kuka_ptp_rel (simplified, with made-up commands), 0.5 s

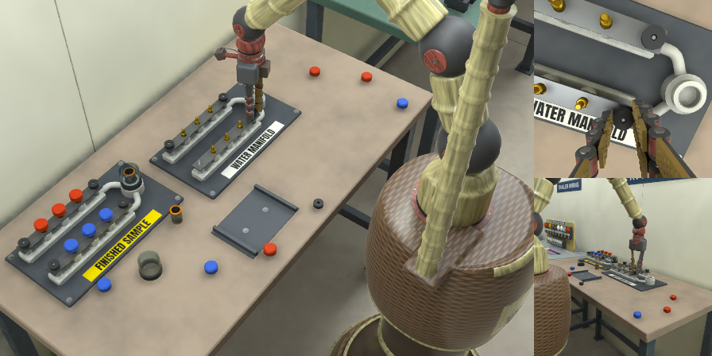R joints -3 23 28 89 0 40 156, 620 36 960, 0 0 -100, 46 -89 0, 24. Torso joints 282. Base. Camera -358 1042 2297, 44 -48 -76, -74 -67 0

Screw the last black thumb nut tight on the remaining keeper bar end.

PTP_REL {A1 -0.04, A2 0.01, A3 0.02, A4 0.02, A5 -0.04, A6 -0.06, A7 0.07}
GRIP(36.8)
